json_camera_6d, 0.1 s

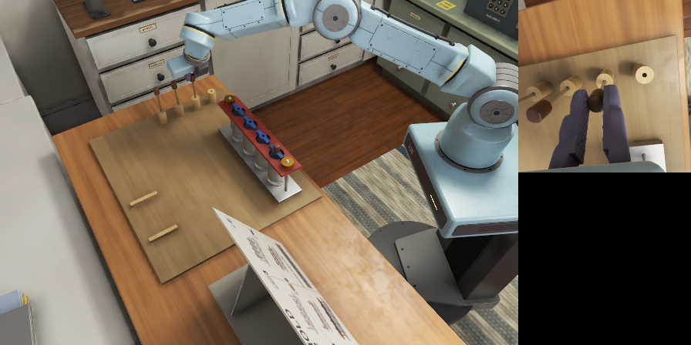R -185 -280 1174, -22 32 92, 84 -41 34, 14. Camera 1703, -2 -65 -76
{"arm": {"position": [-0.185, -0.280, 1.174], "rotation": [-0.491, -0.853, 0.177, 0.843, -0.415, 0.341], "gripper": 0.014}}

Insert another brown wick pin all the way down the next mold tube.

{"arm": {"position": [-0.186, -0.291, 1.161], "rotation": [-0.492, -0.853, 0.177, 0.844, -0.416, 0.340], "gripper": 0.008}}
